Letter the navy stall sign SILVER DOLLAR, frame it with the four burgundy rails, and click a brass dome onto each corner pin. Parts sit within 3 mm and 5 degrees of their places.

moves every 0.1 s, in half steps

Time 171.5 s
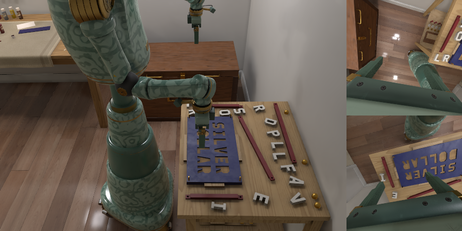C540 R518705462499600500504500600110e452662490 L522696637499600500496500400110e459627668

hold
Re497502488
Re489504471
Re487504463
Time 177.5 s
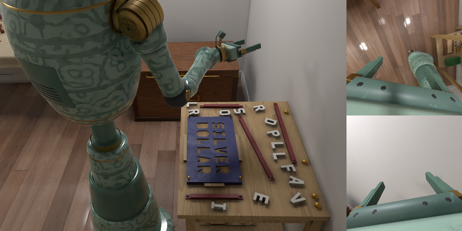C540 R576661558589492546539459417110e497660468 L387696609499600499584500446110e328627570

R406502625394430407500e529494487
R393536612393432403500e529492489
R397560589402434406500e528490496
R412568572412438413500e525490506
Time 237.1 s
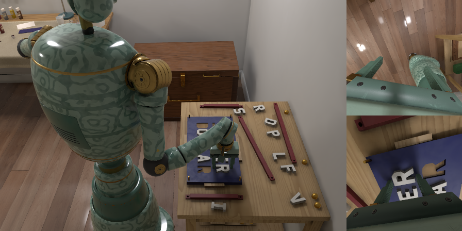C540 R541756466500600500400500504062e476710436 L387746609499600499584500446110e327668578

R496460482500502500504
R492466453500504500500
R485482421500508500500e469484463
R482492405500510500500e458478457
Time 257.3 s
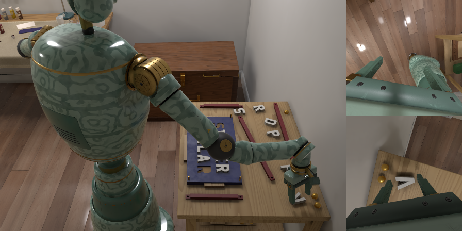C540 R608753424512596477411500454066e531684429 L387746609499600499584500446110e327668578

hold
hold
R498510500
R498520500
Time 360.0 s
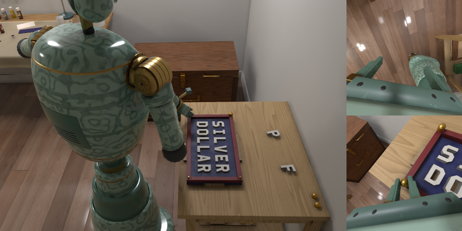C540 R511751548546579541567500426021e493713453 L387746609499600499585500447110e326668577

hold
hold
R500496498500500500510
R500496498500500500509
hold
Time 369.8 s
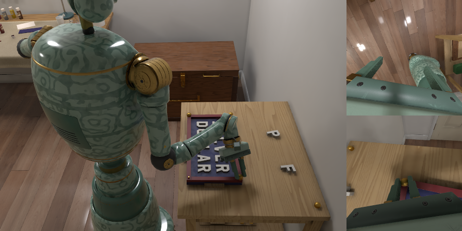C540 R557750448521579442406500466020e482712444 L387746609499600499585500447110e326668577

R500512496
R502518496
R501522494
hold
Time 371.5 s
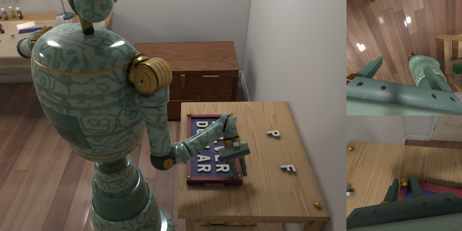C540 R556750448522578442406500466030e482712444 L387746609499600499585500447110e326668577

R519458492500494500504
R552464479502484500500
R583482465500474500500e564472432
R601494457500468500500
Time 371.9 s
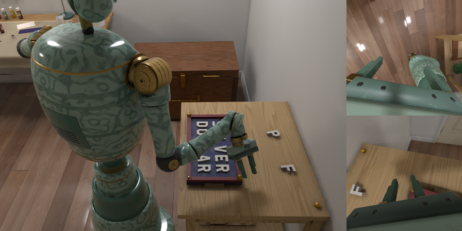C540 R567744443528579445410500455034e490710438 L387746609499600499585500447110e326668577

R604498455500466500500
R605498457502466500500
R605498459502464500500
R605500457500464500500
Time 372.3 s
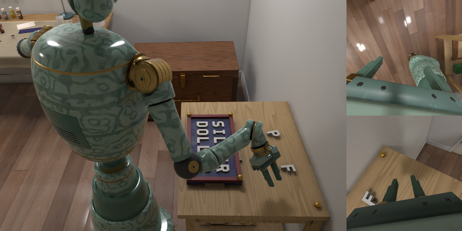C540 R590743434540579453425499434034e506698422 L387746609499600499585500447110e326668577

R603500457500466498500
R605502457502464498500
R603504459502464500500
R597510461502468500500
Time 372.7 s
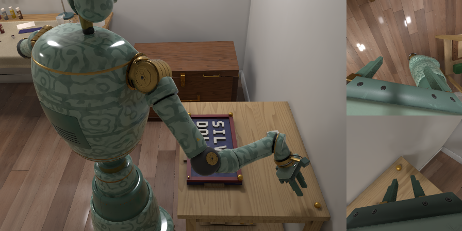C540 R612744424550579465444499417034e519684416 L387746609499600499585500447110e326668577

R583518467502472498500
R558526477500480498500
R531530485500488498500
R511526493
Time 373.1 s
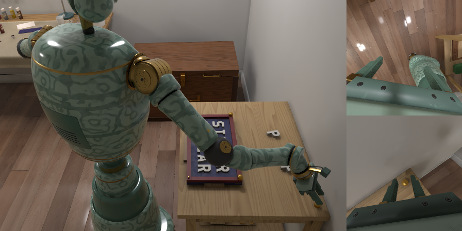C540 R625749419555579473457500410034e528680420 L387746609499600499585500447110e326668577

R502516498
R500508500
hold
hold
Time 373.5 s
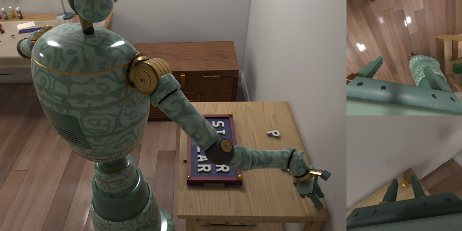C540 R625752419556579474457500410034e529681421 L387746609499600499585500447110e326668577

R498500500
hold
hold
hold
R502512504
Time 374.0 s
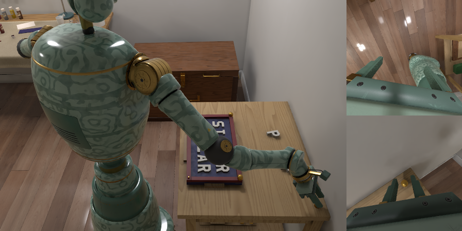C540 R625752419556579474457500410034e529681421 L387746609499600499585500447110e326668577

R503526506
R503532506
R502528502
R500516500
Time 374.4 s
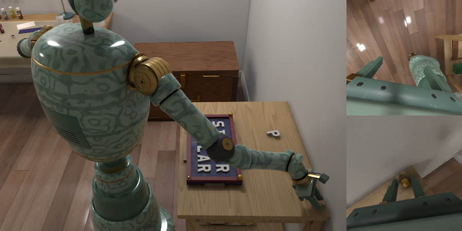C540 R626758420556579474457500410034e530683426 L387746609499600499585500447110e326668577

R498506500
hold
R500498500500500500466
R500498500
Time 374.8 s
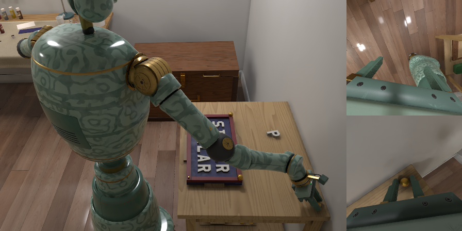C540 R626759420556579474457500410021e531683427 L387746609499600499585500447110e326668577

hold
hold
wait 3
Re505488494
Re513478491
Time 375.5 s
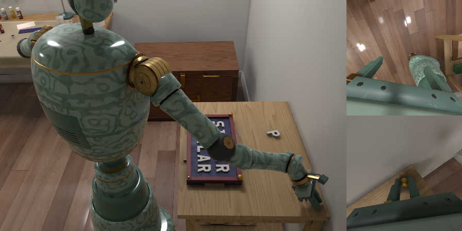C540 R626759420556579474457500410020e531682426 L387746609499600499585500447110e326668577

Re515476491
R498498498e513476491
R496476498e508468475
R490452501500502500500
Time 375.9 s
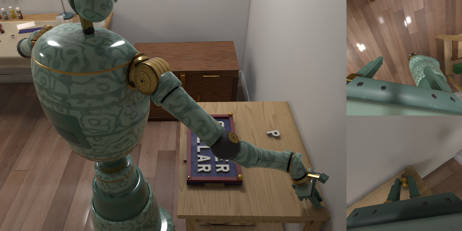C540 R625755420556579473457500410020e533677423 L387746609499600499585500447110e326668577

R459448510500508502500
R425454519500514502500
R402468525500518500500e454482438
R394482525500520500500e446508453
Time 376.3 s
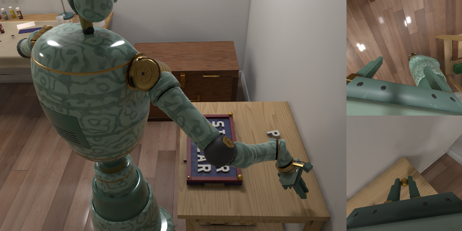C540 R609747424553579468448500415020e527669410 L387746609499600499585500447110e326668577

R392492525500520500500
R390494526500520500500
R390494526498522500500
R390494526498522500500
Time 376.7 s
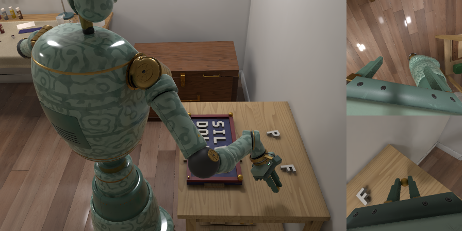C540 R585745431548578460436500423020e515673403 L387746609499600499585500447110e326668577

R390494528500522500500
R388496528500522502500
R388496528500522502500
R390496528500522500500
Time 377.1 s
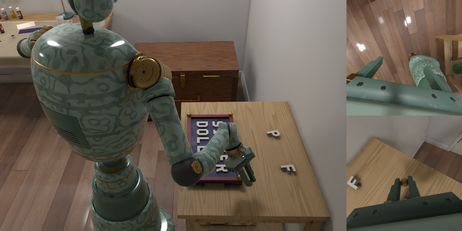C540 R562744437541579454425501434020e503682403 L387746609499600499585500447110e326668577

R390496530498522500500
R388496530498522500500e407568536
R388496530500522500500e396564545
R388496530500522500500
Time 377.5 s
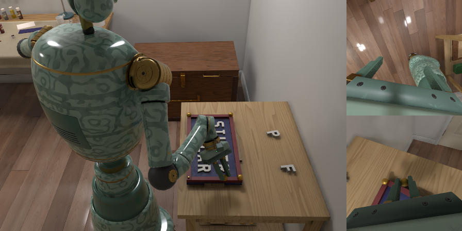C540 R538743443533579448415501447020e484694409 L387746609499600499585500447110e326668577

R386496530500520500500
R388496530498520502500
R392496529498522502500
R398496529500520500500e389508562
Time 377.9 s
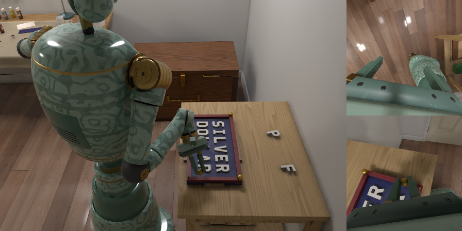C540 R514742450525579444408500460020e460701422 L387746609499600499585500447110e326668577

R422504521500514500500e414496546
R445514513500510500500
R472518506500506502500
R492516503
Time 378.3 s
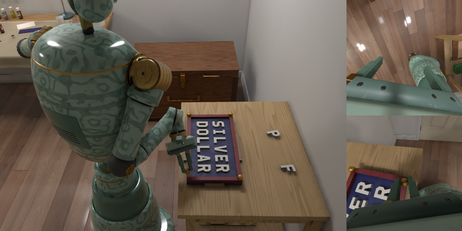C540 R504744452521579442406500466020e448700428 L387746609499600499585500447110e326668577

R498512500
R500508500
R500504500
hold
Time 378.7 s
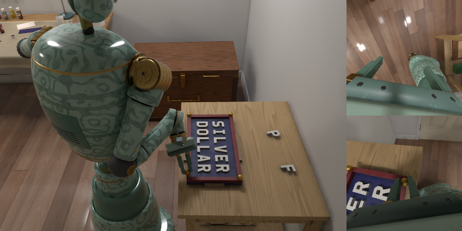C540 R504746453521579442406500466020e449700427 L387746609499600499585500447110e326668577

hold
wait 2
R505502492
R509506483
R509506483
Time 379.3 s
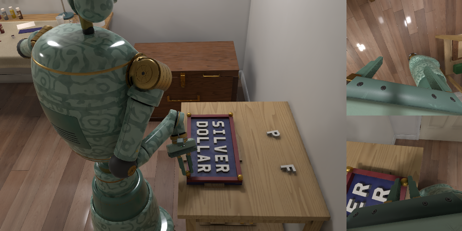C540 R505747451521579442406500466020e450700426 L387746609499600499585500447110e326668577

R505504490
R502504496
R502504498
R502506500
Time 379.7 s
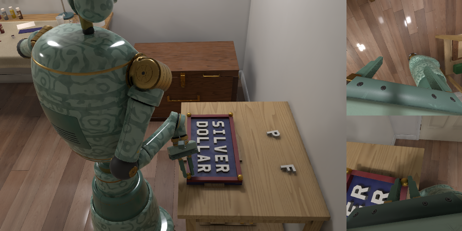C540 R506748450521579442406500466020e451699424 L387746609499600499585500447110e326668577

R500508500
R500510500
R500512498
hold
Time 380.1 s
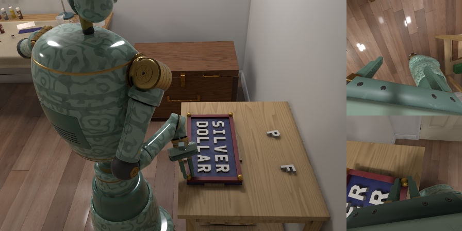C540 R506750450521579442406500466020e452699424 L387746609499600499585500447110e326668577

hold
R500508498
R502514496
R502518496
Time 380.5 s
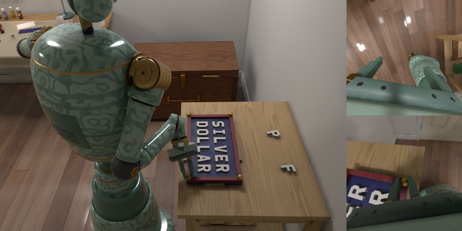C540 R506751450521578442406500466020e452699423 L386747609499600499585500447110e326668577

R503520494
R503522494
hold
hold
hold
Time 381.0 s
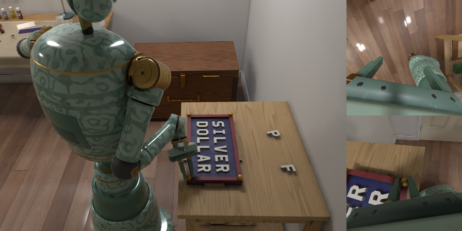C540 R506751450521578441406500466020e452700424 L386747609500600499585500447110e326668577

R502510496
R500504498
R500500500
R500498500
R500496500
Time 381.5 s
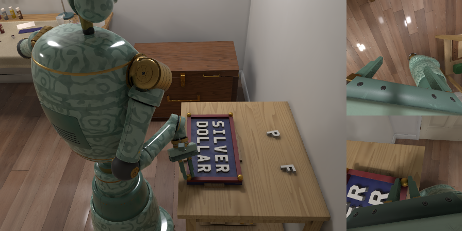C540 R506751450521579442406500466020e452700424 L387746609499600499585500447110e326668577

hold
hold
R500496500500500500510
hold
R498498502
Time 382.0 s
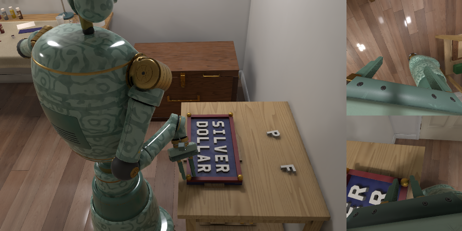C540 R506750450521579442406500466030e452699424 L387746609499600499585500447110e326668577

hold
hold
hold
R500474498
R504448498
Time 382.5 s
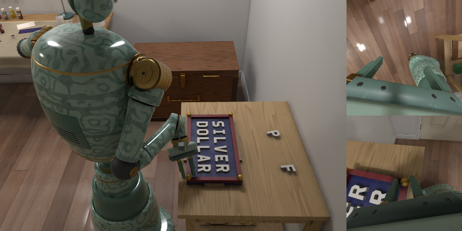C540 R506748450521579442406500466030e451699424 L387746609499600499585500447110e326668577

R523432492
R549428486498500500539
R574438478e526530540
R590448472e549536538
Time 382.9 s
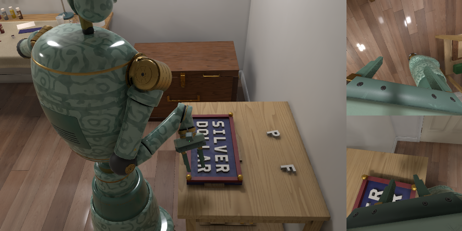C540 R515734447520579442406499466064e450703432 L387746609499600499585500447110e326668577

R598456469500500498500e560538545
R600462469e565540557
R600462469e576536562
R598462469e583528557
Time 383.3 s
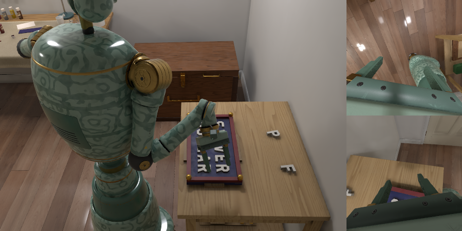C540 R533727441520579442406499467069e465711444 L387746609499600499585500447110e326668577

R596464470e587520551
R588468472e584512543
R570474478e569504530
R551480486e548500518
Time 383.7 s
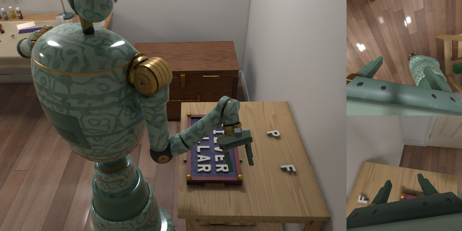C540 R554719434520579442406499467069e482714454 L387746609499600499585500447110e326668577

R527488492e525500506
Re506500499
hold
hold
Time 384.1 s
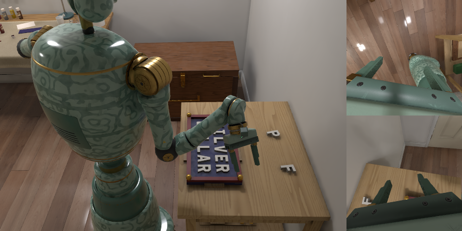C540 R557718433520579442406500466069e486714455 L387746609499600499585500447110e326668577

hold
hold
hold
hold
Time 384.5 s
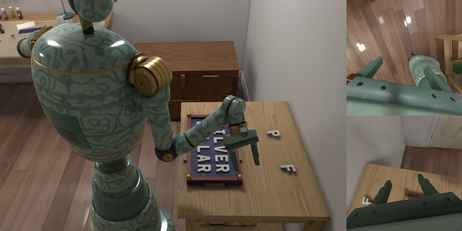C540 R557718433520579442406500466069e486714455 L387746609499600499585500447110e326668577

hold
hold
hold
hold
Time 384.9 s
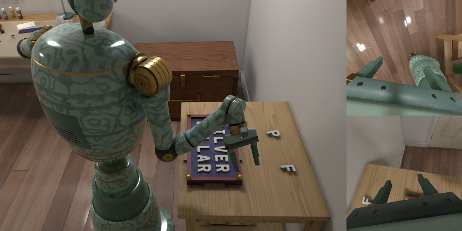C540 R557718433520579442406500466069e486714455 L387746609499600499585500447110e326668577

done
